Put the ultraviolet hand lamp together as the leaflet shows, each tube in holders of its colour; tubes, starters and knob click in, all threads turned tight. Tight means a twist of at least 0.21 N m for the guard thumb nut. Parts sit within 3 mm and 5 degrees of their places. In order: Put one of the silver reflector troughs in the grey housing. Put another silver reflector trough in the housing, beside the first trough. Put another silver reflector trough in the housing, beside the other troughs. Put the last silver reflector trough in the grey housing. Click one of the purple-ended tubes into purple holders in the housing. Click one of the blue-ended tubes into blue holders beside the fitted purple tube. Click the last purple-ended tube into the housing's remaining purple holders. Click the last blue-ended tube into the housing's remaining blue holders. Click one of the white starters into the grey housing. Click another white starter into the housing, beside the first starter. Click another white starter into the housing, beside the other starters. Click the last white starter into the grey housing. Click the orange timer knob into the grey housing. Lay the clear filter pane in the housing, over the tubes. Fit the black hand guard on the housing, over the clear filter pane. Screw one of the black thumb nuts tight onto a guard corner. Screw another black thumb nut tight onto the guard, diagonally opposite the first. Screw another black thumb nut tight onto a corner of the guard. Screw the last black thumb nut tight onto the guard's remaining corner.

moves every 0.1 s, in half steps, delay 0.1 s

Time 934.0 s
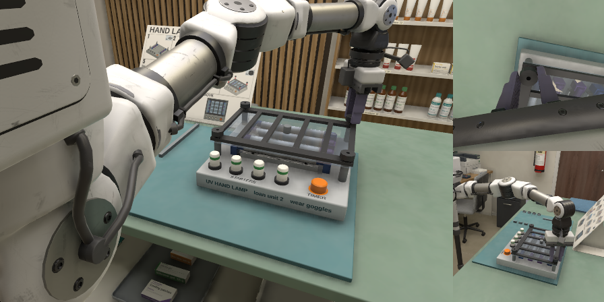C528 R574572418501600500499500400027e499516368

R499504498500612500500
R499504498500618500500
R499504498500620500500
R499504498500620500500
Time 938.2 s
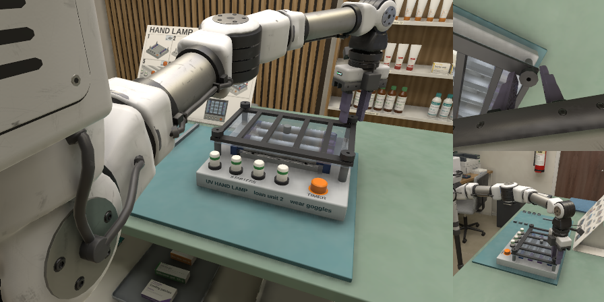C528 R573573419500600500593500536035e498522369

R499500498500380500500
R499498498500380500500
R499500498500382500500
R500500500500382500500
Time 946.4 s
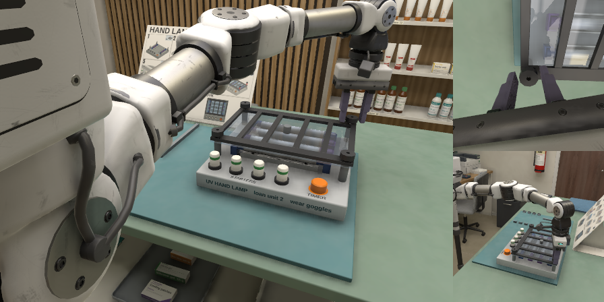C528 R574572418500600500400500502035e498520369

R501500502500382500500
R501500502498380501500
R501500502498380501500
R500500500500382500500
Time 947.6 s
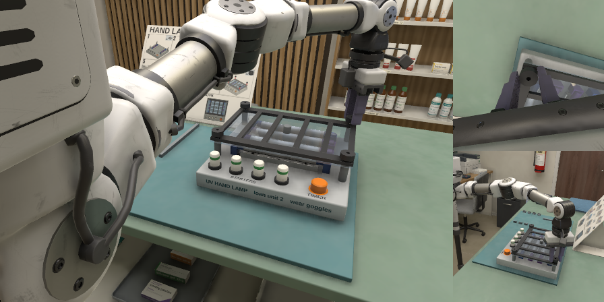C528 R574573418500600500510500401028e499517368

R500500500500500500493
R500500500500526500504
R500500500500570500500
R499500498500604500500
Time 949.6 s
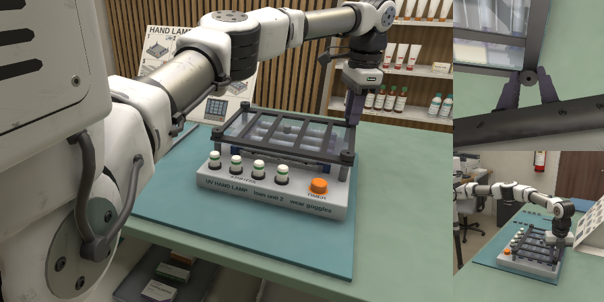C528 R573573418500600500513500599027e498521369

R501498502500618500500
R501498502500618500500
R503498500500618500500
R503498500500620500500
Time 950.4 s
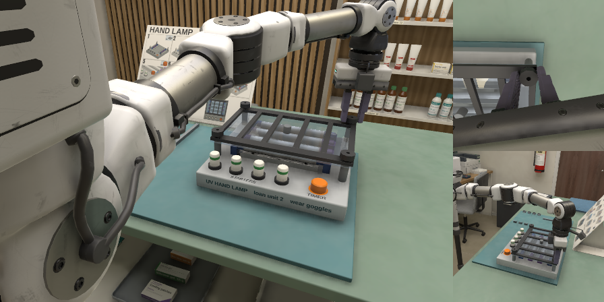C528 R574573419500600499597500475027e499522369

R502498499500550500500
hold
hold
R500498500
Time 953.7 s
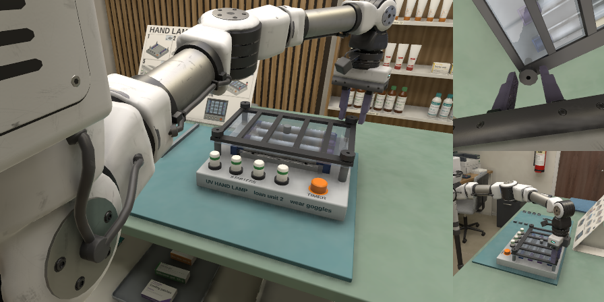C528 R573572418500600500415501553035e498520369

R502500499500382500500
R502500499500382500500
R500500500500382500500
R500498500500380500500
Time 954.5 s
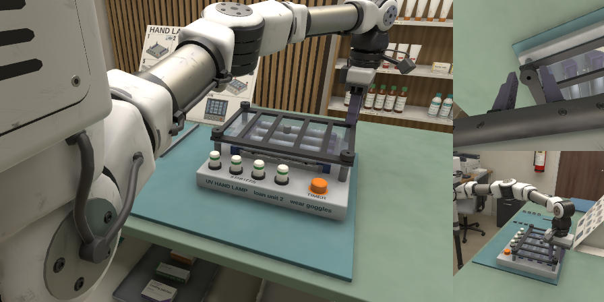C528 R574572418500600500458500409035e498518368

R500500500500406500493
R500500500500452500500
R500500500500486500500
hold
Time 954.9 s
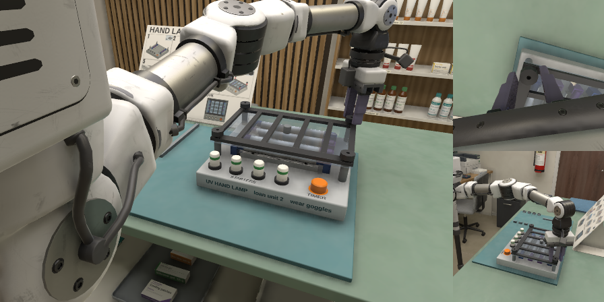C528 R574572418500600499510499400035e499518368

R500500500500500500493
hold
R500500500500500500493
R500500500500500500504
R500500500500526500500
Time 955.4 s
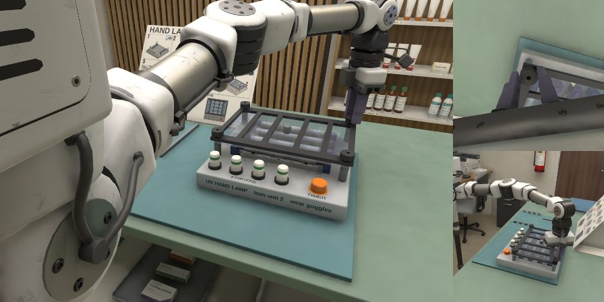C528 R574572418500600500510500401027e499518368

R499500498500570500500
R499500498500604500500
R499500498500618500500
R499500498500620500500
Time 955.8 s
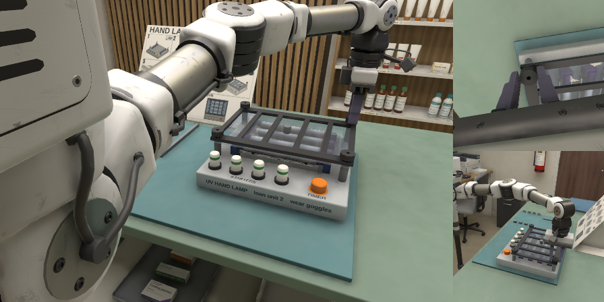C528 R574572418500600500459500409027e499518368

R499500498500618500500
R499500498500618500500
R498500501500618500500
R498500501500618500500
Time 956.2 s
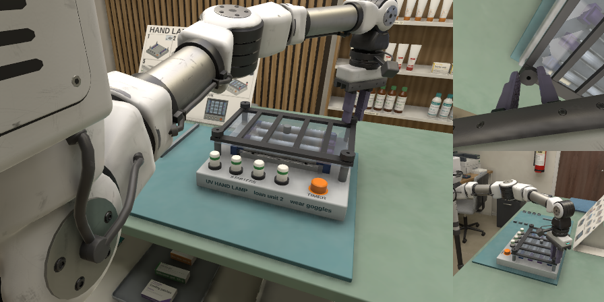C528 R574572418500600500404500471027e498519368

R498500501500618500500
R498500501500620500500
R498500501500620500500
R500500503500618500500
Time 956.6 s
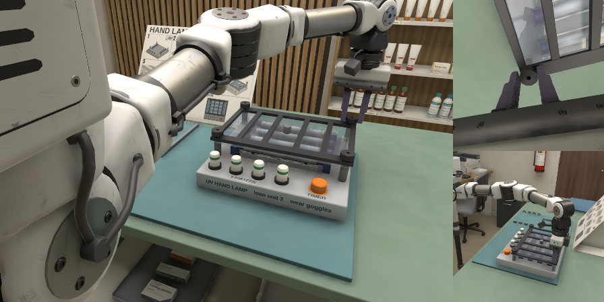C528 R573572418500600500415500552027e498520369

R501500502500618500500
R501500502500618500500
R501500502499620498500
R501500502499620498500
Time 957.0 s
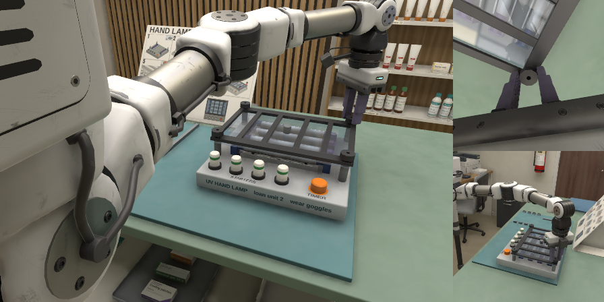C528 R573572418500600500482500598027e498521369

R501500502499618498500
R501500502500618500500
R503500500500620500500
R503500500500620500500
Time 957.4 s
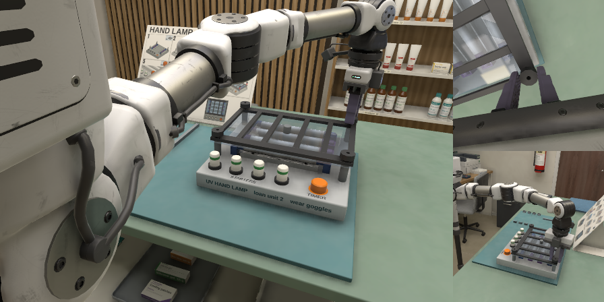C528 R573572419500600499562500579027e498522369

R503500500500618500500
R503500500499618498500
R502500499499618498500
R502500499502620499500
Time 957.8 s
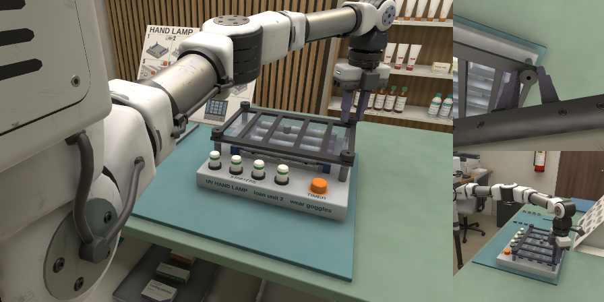C528 R574572419500600499600500506027e499522369

R502500499502620499500
R502500499500594500500
R502500499500548500500
hold
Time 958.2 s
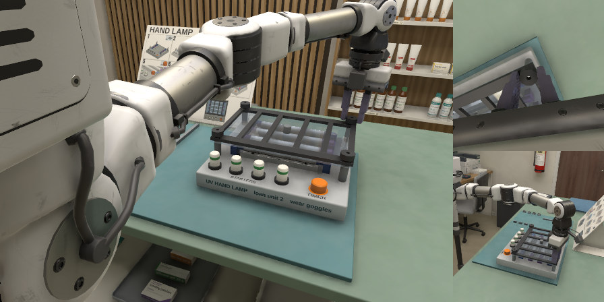C528 R574572419500600500579500438027e499523369

hold
R502500499500500500510
R500500500500500500508
hold
hold
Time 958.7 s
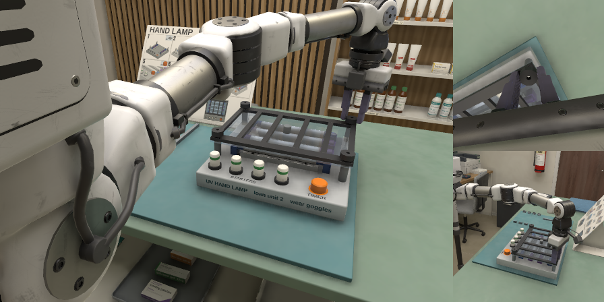C528 R574572419500600500577500436037e499523369

R500500500500492500500
R500498500500456500500
R500498500500418500500
R498500501500396500500
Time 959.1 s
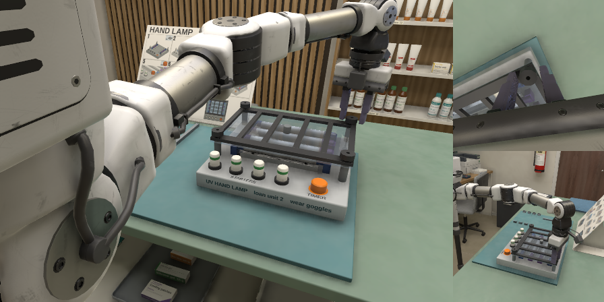C528 R574572419500600500584500446035e499523369

R498502501499390498500
R497500500499390498500
R497500500498390501500
R500500500498390501500
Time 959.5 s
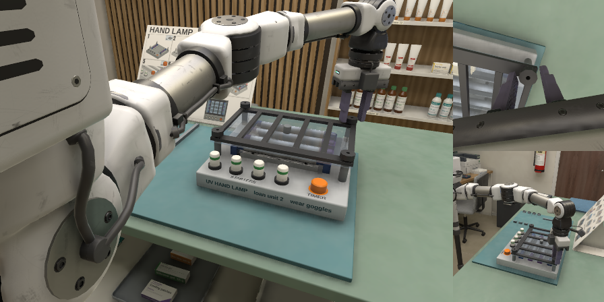C528 R574572419501600499598499519035e498522369

R502500499500390500500
R499500498500390500500
R497500500500390500500
R500500500500390500500
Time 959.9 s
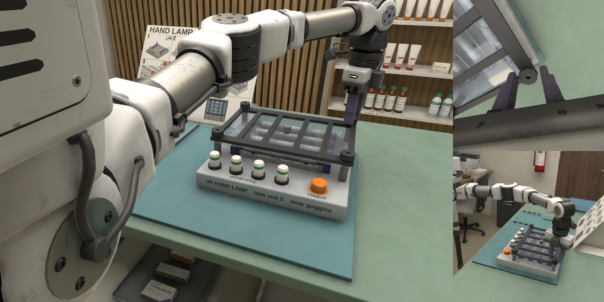C528 R573572418500600499556500583035e498522369

R500500500500390500500
R502500499500390500500
R499500498500390500500
R502500499500390500500
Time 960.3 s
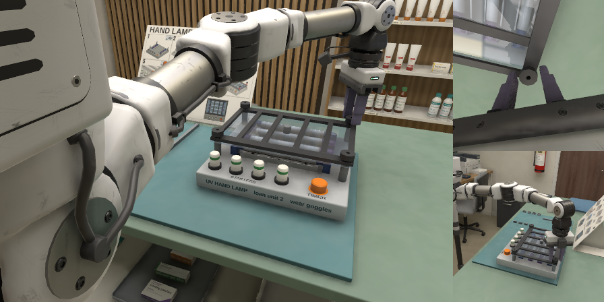C528 R573572418501600500481501598035e498521369

R500498500500390500500
R502498499500390500500
R500500500500390500500
R500502500500390500500
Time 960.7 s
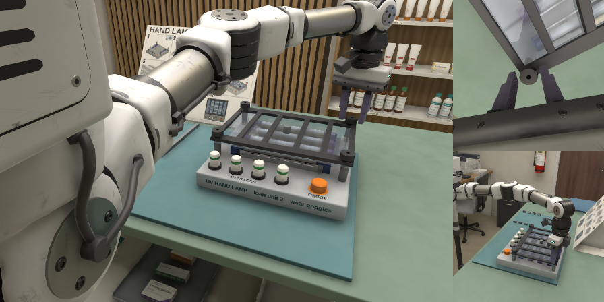C528 R574572418501600500417501556035e498520369

R502500499500390500500e503490497
R502500499500390500500
R502498499500390500500
R500500500500390500500
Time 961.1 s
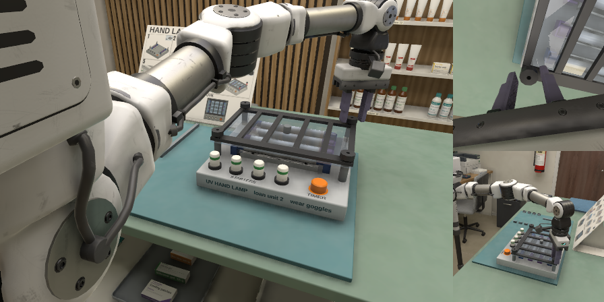C528 R574572418500600500402500481035e498519368

R501500502498396501493
R500500500498434501500
R500500500500474500500
hold
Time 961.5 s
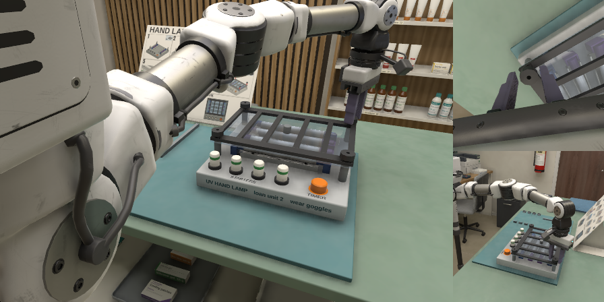C528 R574572418500600499435499424035e499518368

R500500500500500500493
hold
R500500500500508500493
R500500500500546500500
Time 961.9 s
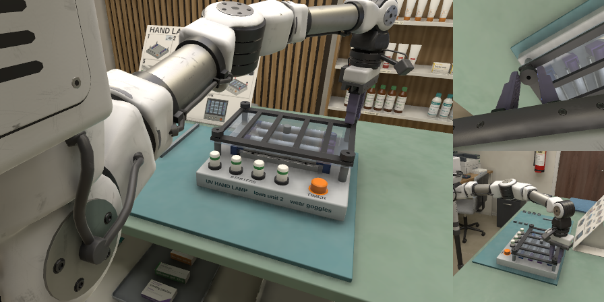C528 R574572418500600500436500423027e499518368

R499500498500588500500
R499500498500612500500
R499500498500616500500
R498500501500616500500
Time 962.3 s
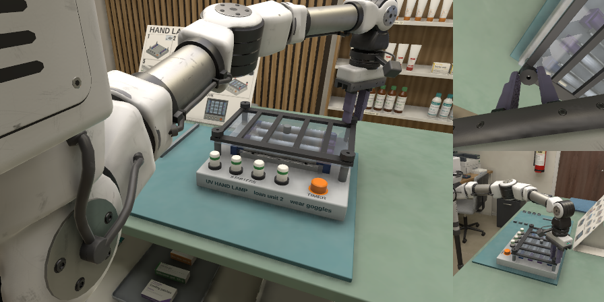C528 R574572418500600500407500464027e498519368

R498500501500616500500
R498500501500618500500
R500500500500618500500
R500500500500616500500
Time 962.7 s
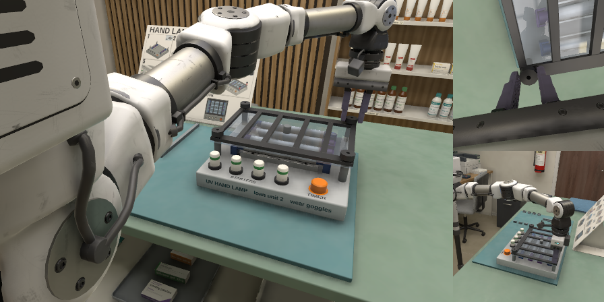C528 R573572418500600500411500545027e498520369

R501500502500616500500
R501500502500616500500
R501500502500616500500
R501500502500618500500
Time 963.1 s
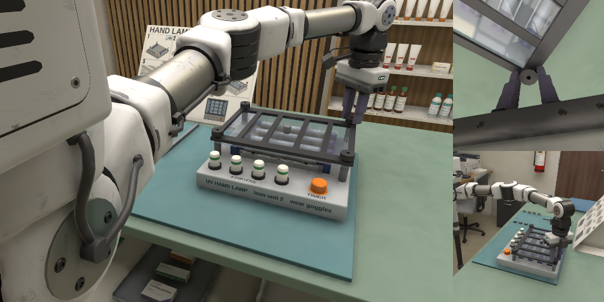C528 R573572418500600500473500596027e498521369

R501500502500618500500
R501500502499616498500
R503500500499616498500
R503500500500618500500
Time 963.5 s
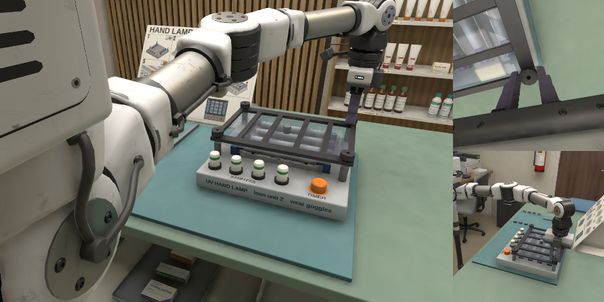C528 R573572419500600500553500585027e498521369

R503500500500618500500
R503500500500618500500
R501500502502610499504
R501500502500570500500
